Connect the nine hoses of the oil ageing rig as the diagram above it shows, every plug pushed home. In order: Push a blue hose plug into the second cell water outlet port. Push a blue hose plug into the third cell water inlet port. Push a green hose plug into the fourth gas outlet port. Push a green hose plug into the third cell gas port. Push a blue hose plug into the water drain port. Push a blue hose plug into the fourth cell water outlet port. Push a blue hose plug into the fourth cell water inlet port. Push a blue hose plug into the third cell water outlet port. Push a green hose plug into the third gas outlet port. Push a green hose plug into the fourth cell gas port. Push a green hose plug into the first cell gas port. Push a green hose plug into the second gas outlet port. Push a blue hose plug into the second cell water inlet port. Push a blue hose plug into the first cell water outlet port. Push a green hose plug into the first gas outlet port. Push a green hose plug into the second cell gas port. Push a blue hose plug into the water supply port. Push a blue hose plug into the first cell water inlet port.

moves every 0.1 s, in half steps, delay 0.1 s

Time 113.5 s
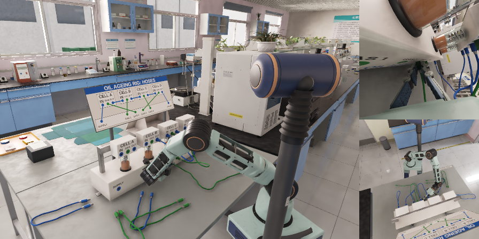C520 R491668534527531591523406526012e519581437

R505500498
R505500498
hold
hold
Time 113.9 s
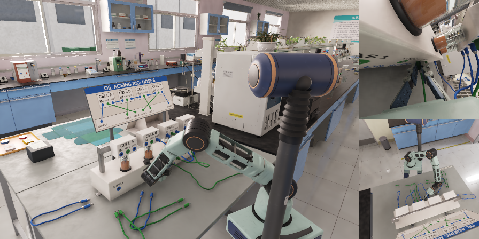C520 R491668534526531592523406525012e519580436

R503500499500502500511
R500500500500500500500
R497500501
hold
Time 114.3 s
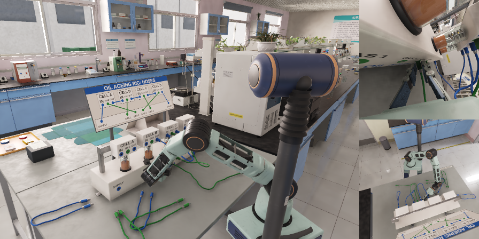C520 R491668534526531591523406525023e519580436

hold
hold
R489492483
R477484469
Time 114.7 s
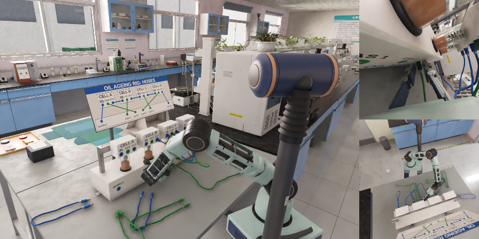C520 R491668533526531592523406525023e519580436

R470478458
R477474452500502500500
R493470434497506501500
R512468417494514504506
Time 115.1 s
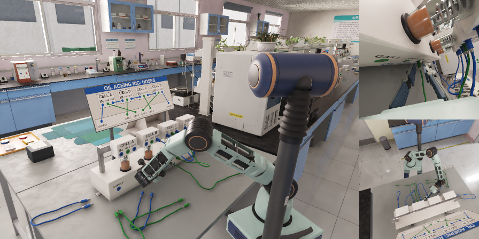C520 R485663523527531591523406525023e521579432

R528470414490524509500
R539476420486534514500
R545482431486540516500
R548484443485540518500
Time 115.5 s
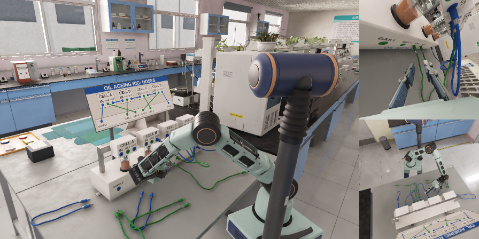C520 R492657505540541582536411527030e526571428

R554486449485542518500
R561488453486544521500
R567490460490544522500
R576490465491546525500
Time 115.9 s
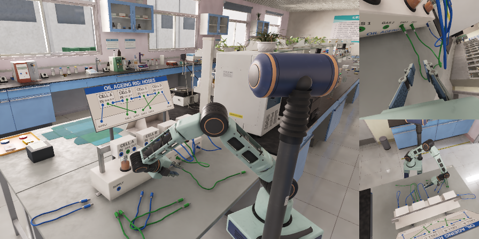C520 R504654494555556562557420522030e532564431

R581492473491548526500
R584494483493550527500
R591496494496552528500
R596498504500554532500
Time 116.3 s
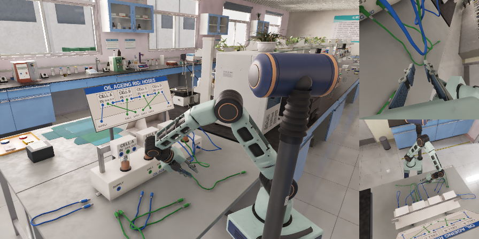C520 R522653489560570539576435502030e544553435

R599502514501556532500
R600504522504556531500
R599506532508558530500
R596506540512558532500
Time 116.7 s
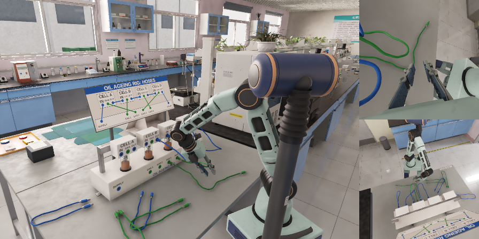C520 R543653493552584517583455466030e563543440

R592508545517558531500
R588510550520556526500
R586512558524556523500
R583514561522552521500
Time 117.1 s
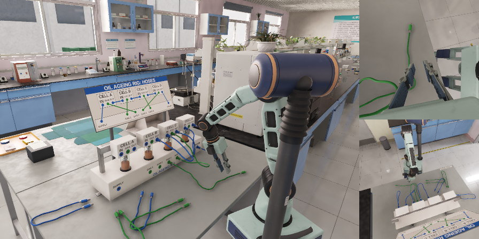C520 R564656503537593508567480428030e581539443

R581514564522544516500
R578516568519536511500
R574518566513522507500
R568518566508510503500
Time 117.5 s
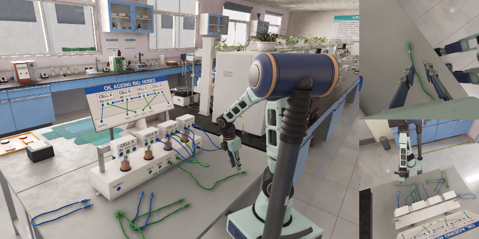C520 R581659517528595511542498409030e587538444

R554518557
R541518546e459512532
R525518530
R513518517
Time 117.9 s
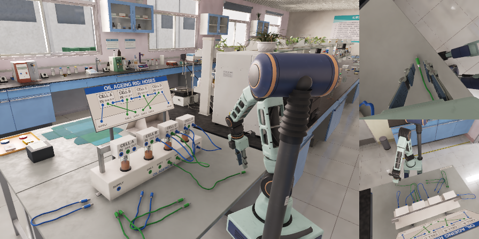C520 R593664528528595512539500408030e578540453

R506510506
hold
R500500500
hold
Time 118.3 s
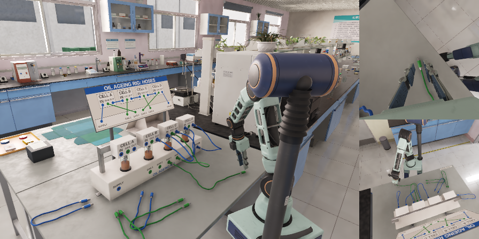C520 R593665529528595513540500408030e577541454

R500504500
R496518499
R494534500
R497542501
